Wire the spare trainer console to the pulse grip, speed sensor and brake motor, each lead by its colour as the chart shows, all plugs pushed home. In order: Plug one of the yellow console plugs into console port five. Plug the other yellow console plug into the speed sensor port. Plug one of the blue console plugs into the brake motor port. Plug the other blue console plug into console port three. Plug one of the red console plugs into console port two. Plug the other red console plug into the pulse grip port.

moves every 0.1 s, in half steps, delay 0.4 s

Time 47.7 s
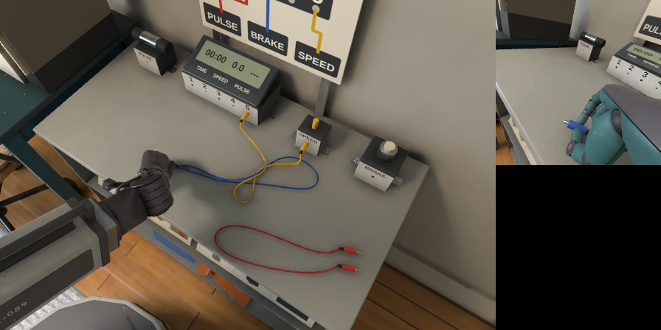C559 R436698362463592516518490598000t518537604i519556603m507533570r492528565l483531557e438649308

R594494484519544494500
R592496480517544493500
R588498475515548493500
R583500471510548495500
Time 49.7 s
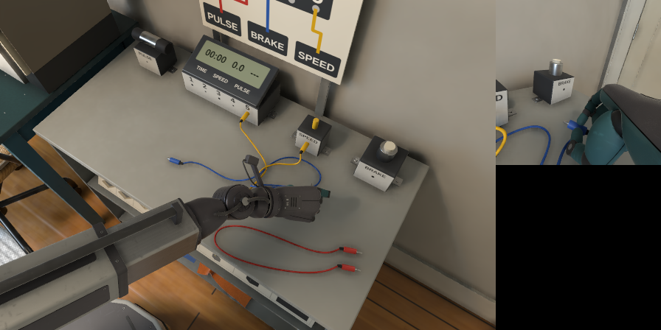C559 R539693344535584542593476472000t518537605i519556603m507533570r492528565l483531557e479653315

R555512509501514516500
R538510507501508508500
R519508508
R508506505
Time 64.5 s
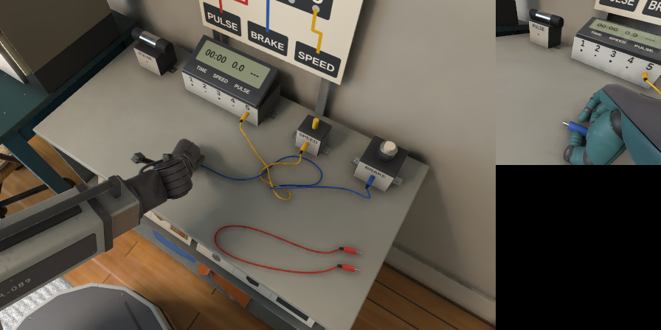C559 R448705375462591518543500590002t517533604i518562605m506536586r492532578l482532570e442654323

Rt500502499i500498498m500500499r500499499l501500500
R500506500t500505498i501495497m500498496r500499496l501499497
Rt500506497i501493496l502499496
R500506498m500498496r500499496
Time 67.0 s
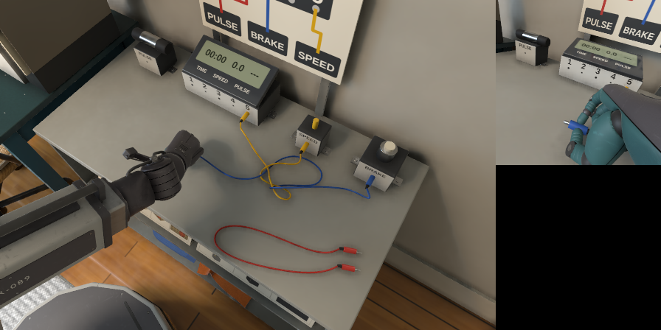C559 R451696380472588539558483580000t518536604i519558603m507532570r493529564l483531556e435651319

R514496523516544497500
R508500519512544501500i500490494
R505500514510544503500i500491495
R503502512508546503500
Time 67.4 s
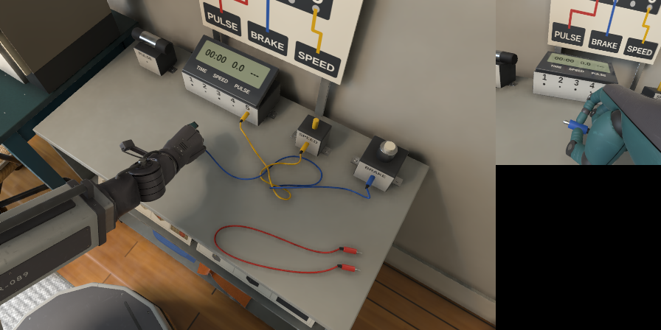C559 R456693387489580559577469556000t518537604i521557603m507532570r493529564l483531556e428655322

R507504517503546506500
R514504525501544508500
R516506529497544510500
R516506529497544514500
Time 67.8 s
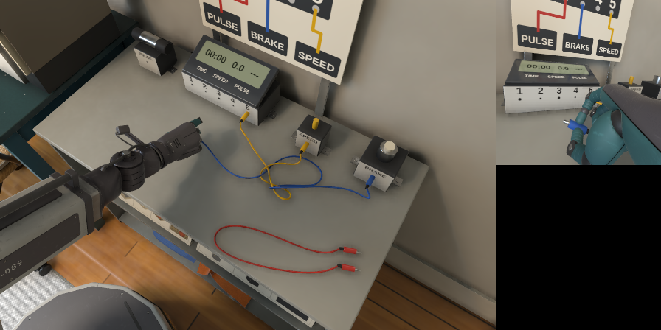C559 R458692391509575565591468524000t517537604i520557603m507532570r493529564l483531556e418657329

R516506529495544516500
R518506530493542517500
R518506530492540521500
R518506530490538523500
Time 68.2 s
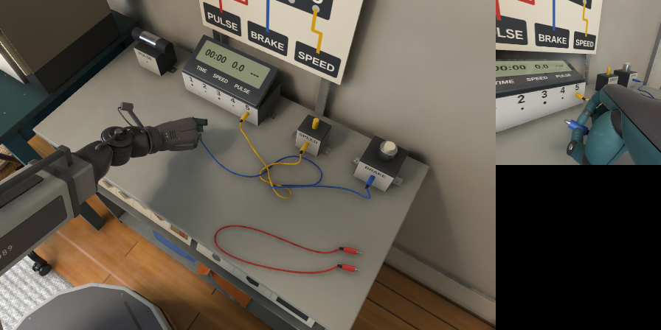C559 R462693397524577560597476493000t517537604i519557603m507532570r493529564l483531556e414656345

R518508530488534523500
R518508530490532523500
R518508528490526521500
R516508523493516515500
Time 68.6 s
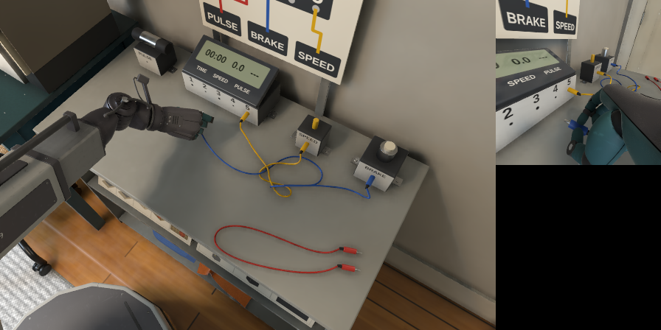C559 R465694403528584547593489464000t517537604i519557603m507532570r493529564l483531556e416651364

R513508515495508508500t501506494i501493497
R509506509t501505495i501495498
R506504504t501502497i501498500r499500498
hold
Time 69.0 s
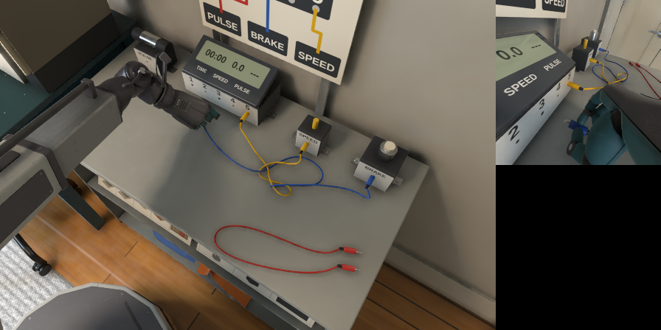C559 R469696408523591536585500447000t517537604i519557603m507532570r493529564l483531556e423648379

Ri500497499
Ri500496498
hold
hold
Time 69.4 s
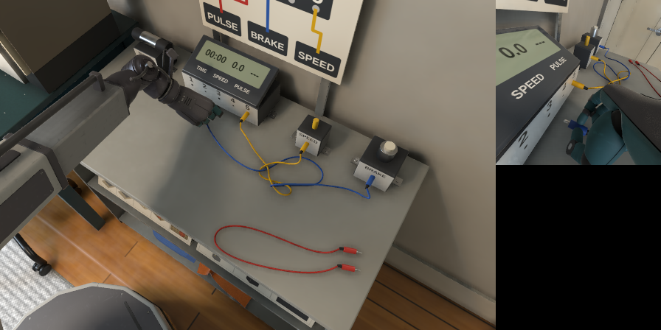C559 R470697410522591535584500446000t518537604i520558604m507532570r492529564l483531556e425649382

hold
hold
hold
hold
R503500508500498500500
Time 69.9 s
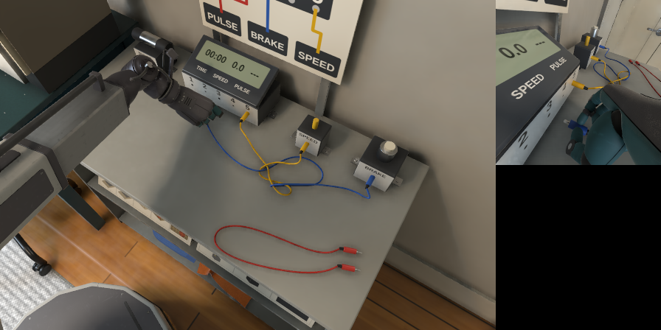C559 R470697410522591535584500446000t518537604i519558604m507532570r492529564l483531556e425649382

R509500517
R509500517
R507500513
R507500511500498500500
R507502509
R505502506
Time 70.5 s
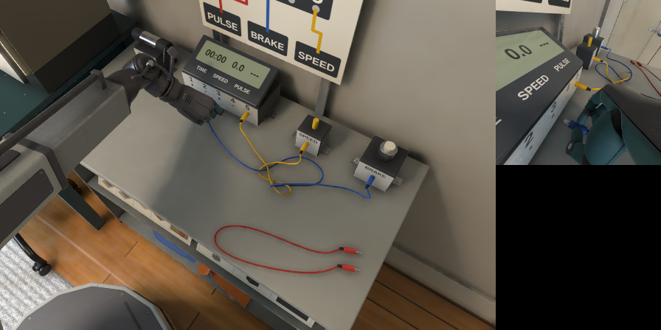C559 R471697412522591535585500447000t518537604i519558604m507532570r492529564l483531556e426649384

R506500504
R506500504
R504502504
Rt500501498r500500499l500500501
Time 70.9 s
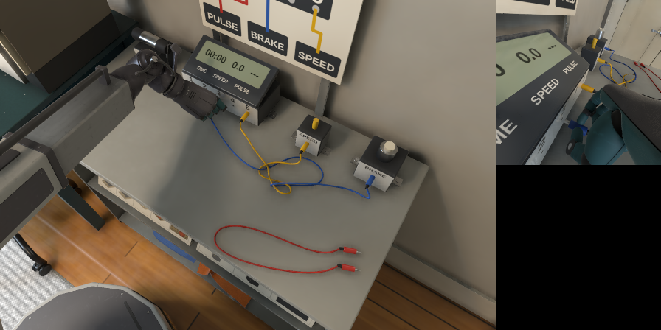C559 R472697415522591535585500448000t518537604i519558604m507532570r492529564l483531556e427649387

Rt500502497i501494496
Rt500503497i501493496
Rt499502498i501494497
Rt499501498i501495497
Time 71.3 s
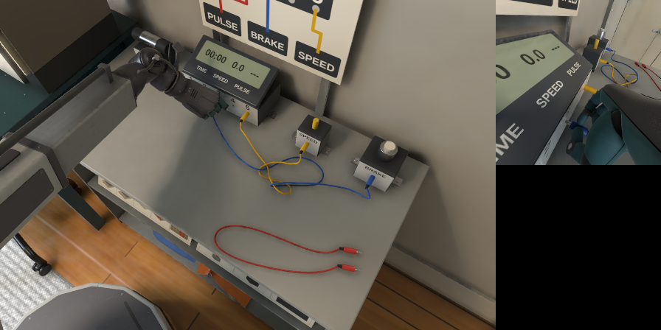C559 R473697416522591535585500448000t518537603i519558604m507532570r492529564l483531556e428649388

R502500500
hold
R504500502
Rt500503498i501494496
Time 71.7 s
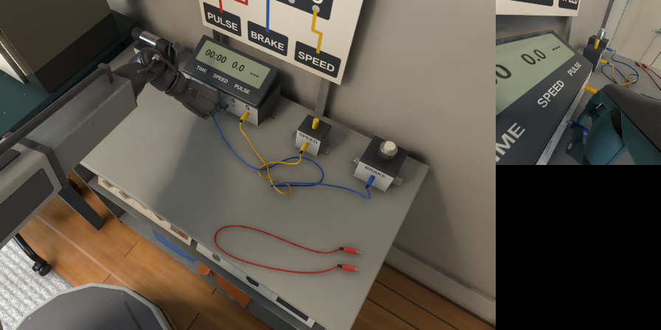C559 R473697416522591535585500448000t518537603i519558604m507532570r492529564l483531557e428649388

R502502500t501506498i501492496
Rt501507498i501493496
Rt500500503i500501502m500504517r499503514l499502514
Rt500502503
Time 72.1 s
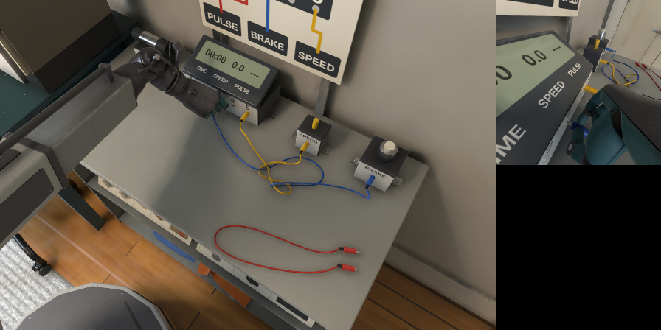C559 R474697417522591535585500448000t517538601i520554602m507532570r492529564l483531557e428649388

Rt500503502i498501501r499502510
R498500496t500499501i498504501l500501502
R493496487t501494501i499507501l501500501
R486490477t500491500i499509501
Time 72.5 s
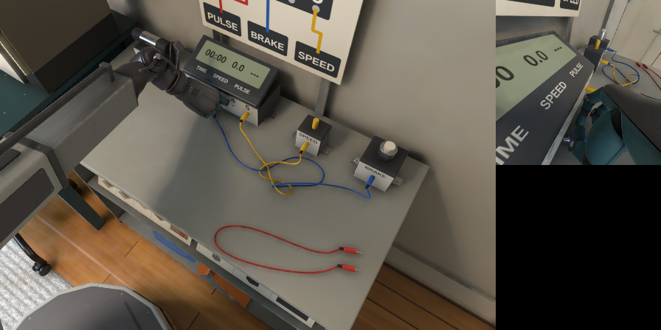C559 R474697417522591535585500448000t517540603i521552602m507534579r492530572l482531564e428649388

R480478470t500489500i498510502
R482472470t500491500i499508501
R490482481
Rt500498500i500502500
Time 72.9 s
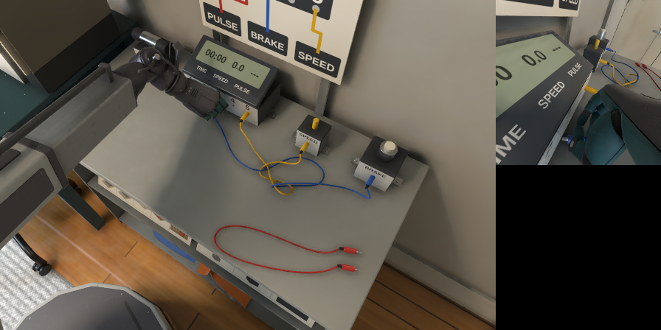C559 R473696415522591535585500448000t518538605i519558604m507536587r491531578l482532570e427648386

hold
hold
hold
R500498498
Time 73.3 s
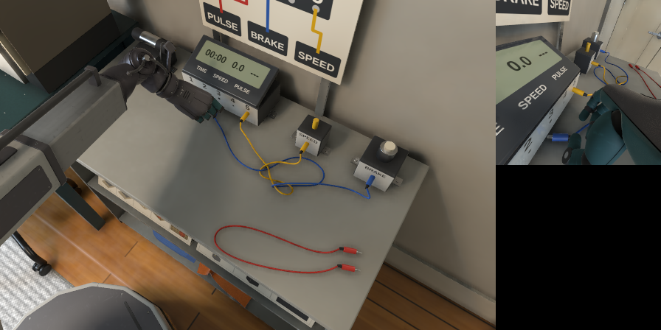C559 R470692410522591535585500448009t518528605i518568605m507536587r491531578l482532570e424644382

R502494496502498500500
R503494492502494500500
R503492488502488500500
R503490488502484502500
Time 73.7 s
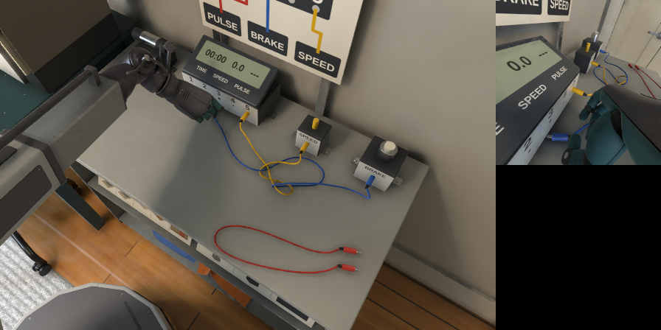C559 R470691411522591535585500448010t517528604i518568605m507536587r491531578l482532570e424644382

R503492486502482502500
R503492484502480500500
R505492484504480500500
R505492484504480500500
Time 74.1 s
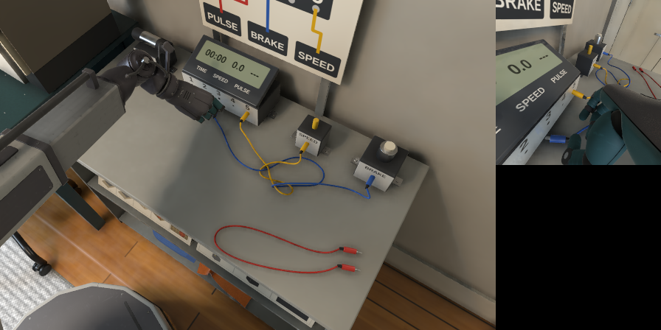C559 R470689409518591538589501455010t517528604i518568605m507536587r491531578l482532570e425642377

R505494484502480498500
R503498486502480498500
R503500488502482498500
R503500488502486498500
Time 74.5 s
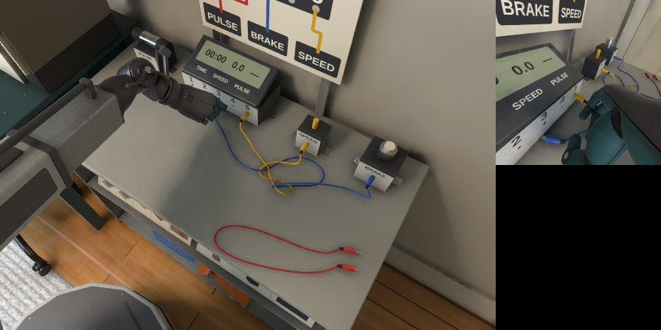C559 R471687406512590541595502469010t517528604i518568605m507536587r491531578l482532570e427640368

R503502492500490498500
R502506496500494498500
R502506498
R502504498
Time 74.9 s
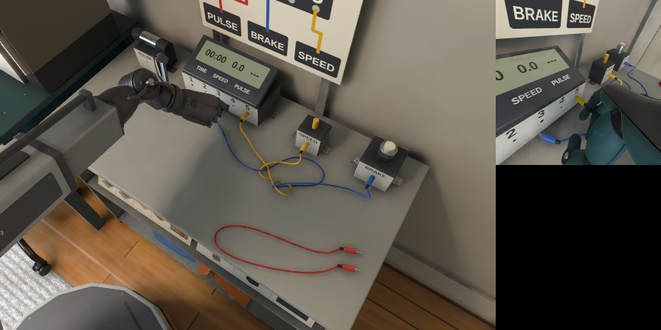C559 R471687404507590544598501482010t517528604i518568605m507536587r491531578l482532570e428640362

hold
hold
R500500498
R500498498
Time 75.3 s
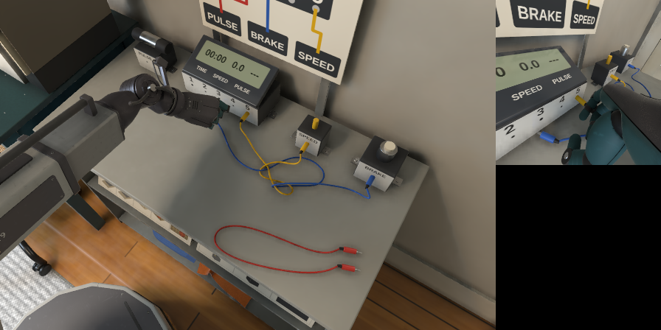C559 R471688404507590544599500485010t517528604i518568605m507536587r491531578l482532570e429641361

R502498500
R502500502
R502504504502498500500
R501508506
R501510508
R501514510
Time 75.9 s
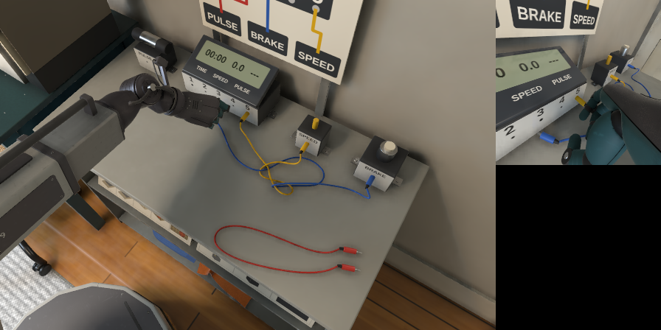C559 R472687404507590544599500485010t517528604i518568605m507536587r491531578l482532570e429641361

R501518512
R501518512
R501520510
R501522510
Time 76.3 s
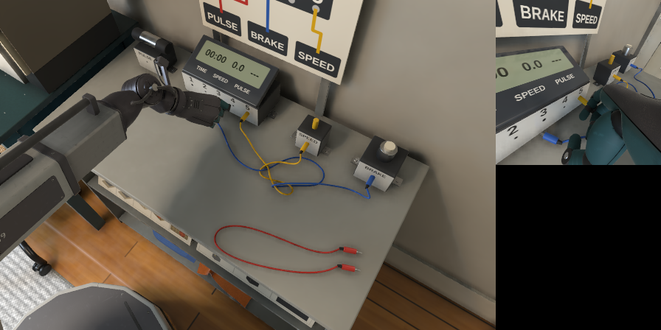C559 R472689406506589545599500486010t517528604i518568605m507536587r491531578l482532570e429643363

R503522510
R503522510
R501520508
R500516504498500500500
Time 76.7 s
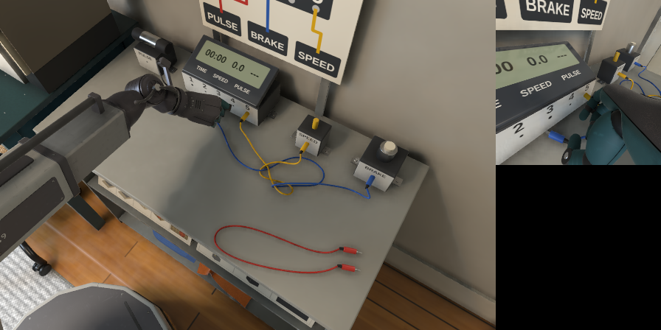C559 R472693409507589544599500486010t517528604i518568605m507536587r491531578l482532570e430646365

R500512502
R500508500
R500504500
hold
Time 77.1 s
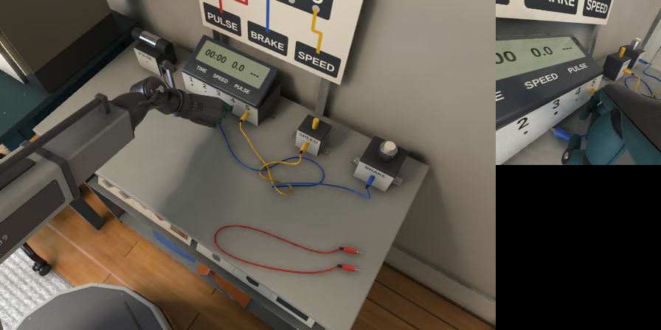C559 R472698411507590544599500486010t517528604i518568605m507536587r491531578l482532570e430650368

hold
R505512510500502502500
R508524523500504502500
R506528521
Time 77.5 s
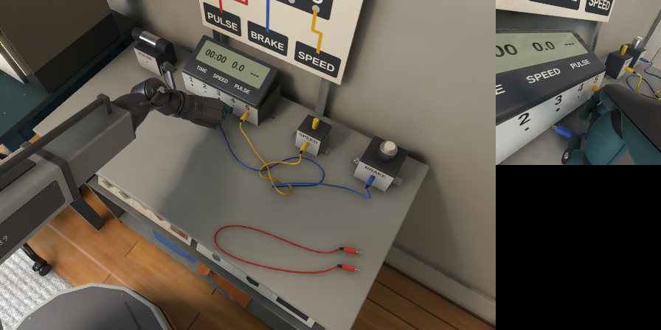C559 R472699411507590544599500486010t517528604i518568605m507536587r491531578l482532570e430651368

R503524512
R502518504
R502514500
hold
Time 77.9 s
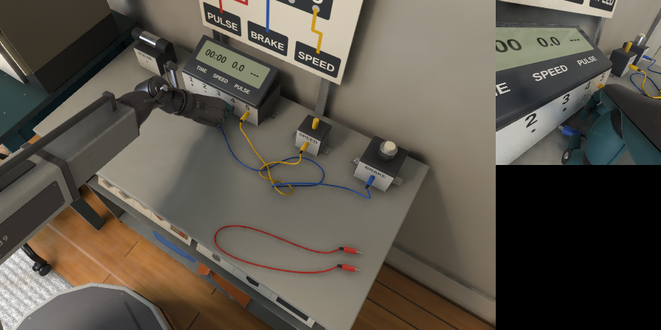C559 R473703415507590543599500484010t517528604i518568605m507536587r491531578l482532570e432654373

hold
Rt500502500i500499501
R500506498t500505500i500496501
Ri500496500
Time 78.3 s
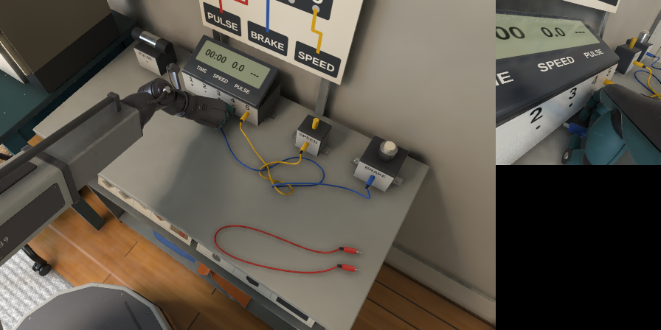C559 R474705416507590543599500484009t518528604i518567604m507536587r491531578l482532570e432656374

Ri500496500
R500508500i500496500
Rt499502500i500496500
Rt499502500i500496500
Rt499503500i500496499
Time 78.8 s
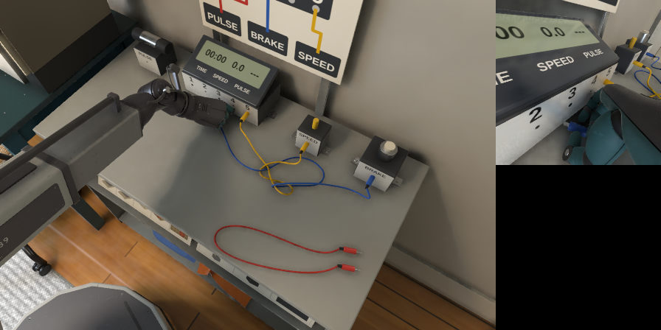C559 R474705416507590543599500484003t518532604i518563604m507536587r491531578l482532570e432656373

Rt500504500i501496499
Rt499501500i500499499
R502508498t500504499i501496498m500499498r500500498l501500499
Rt500506497i501493496m500498496r500499496l501499496
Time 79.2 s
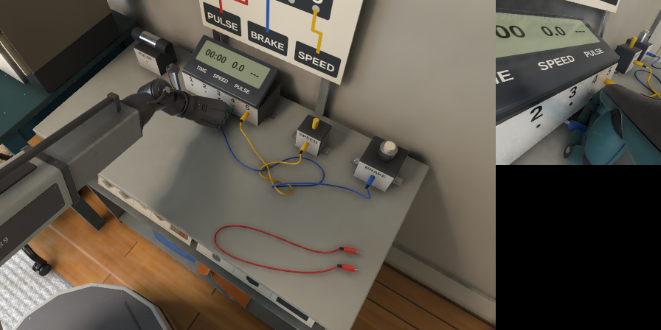C559 R473705416507590543599501484000t518534603i519559604m507536587r491531578l482532570e432656374

R502506498t500507497m500498496l502499496
Ri501493496m500498496r500499496l502499496
Rm500498496r500499496l502500496
Rm500498496r500499496l501499496
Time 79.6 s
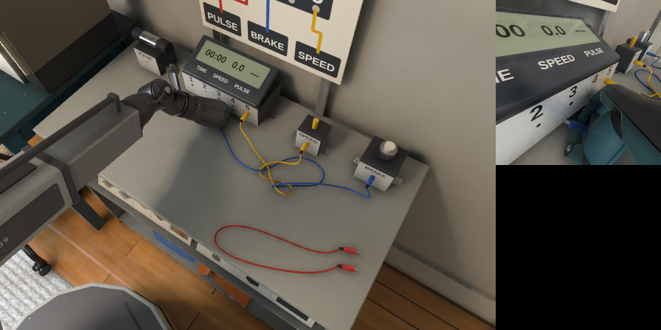C559 R473706416507590543599501484000t519536603i519558603m507535585r491531577l482532568e432657374

Rt499506497m500499496r500499496l501499496
R502502498t500507496i502491495m500499496r500499496l500499497
R502496498t499510495i502489494m500499496r500499496l500500498
R502492498502500500500t500510494m500499496r500499496l500500498
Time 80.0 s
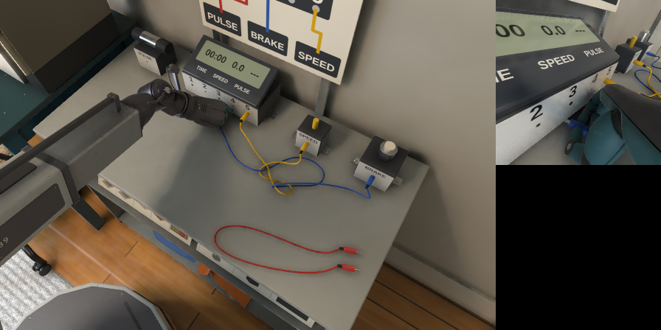C559 R473706416507590543599501484000t519536603i519558603m507533580r491530573l484531563e432657373

R500484498504500498500t500507496i500491495m500499496r500500496l500501498
R500476498i498493496m500500497r500500496
R498472496502502498500t500506496i499494497m500500497r500500496l500501499
R497472492502506500500i501494497m500501498
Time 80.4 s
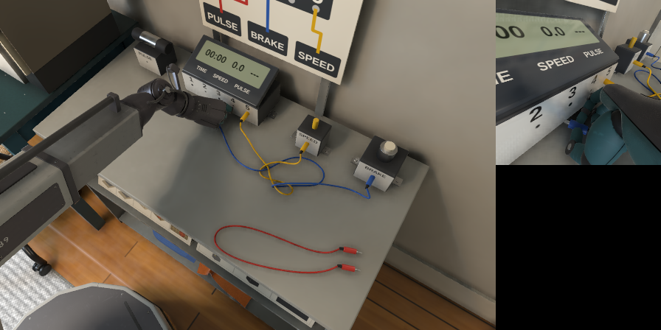C559 R474705416507590544599501484000t518536604i522556603m507532575r492528569l484530559e432656373

R495474490502512500500m500501498r500500497
R493478487502516500500
R491484485500516502500
R491490485498518502500
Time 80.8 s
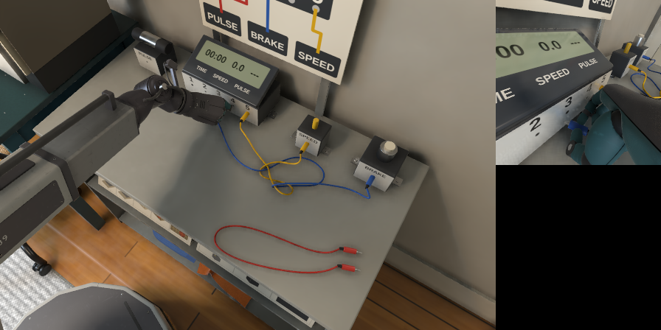C559 R473699415508589546598500482000t518536605i519557604m507532571r492528565l483531556e430651372

R491494487498520502500
R493496489498520502500
R495500490498520502500
R495504492496520500500
